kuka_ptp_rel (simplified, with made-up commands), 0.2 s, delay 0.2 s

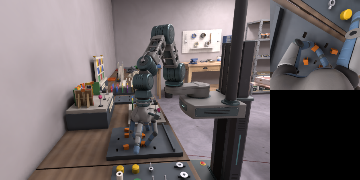R joints -11 -46 31 110 -4 30 72, 427 394 19, 4 17 -99, 98 -21 0, 16, tips 0 -17 158, 124 0 138, 0 18 158, -124 0 138. Torso joints 576. Base. Camera 421 988 402, 5 -97 -24, -100 -4 -5

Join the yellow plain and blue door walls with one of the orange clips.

PTP_REL {A1 -0.03, A2 0.05, A3 -0.82, A4 -0.06, A5 -0.03, A6 0.87, A7 0.05}
GRIP(0.0)
SET_thumb({thumb_x 0.0, thumb_y 11.5, thumb_z -8.3})
SET_index({index_x -3.2, index_y 0.0, index_z 3.4})
SET_middle({middle_x 0.0, middle_y -19.5, middle_z -14.1})
SET_ring({ring_x 2.9, ring_y 0.0, ring_z 2.9})
